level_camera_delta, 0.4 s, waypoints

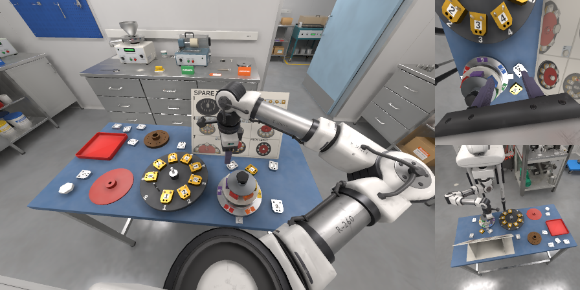R 32 412 354, -1 100 0, -10 0 100, 58. Base. Head 8 46. Camera 554, 0 72 70, 100 0 0

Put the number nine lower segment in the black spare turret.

R600549515501438499500 B500500500
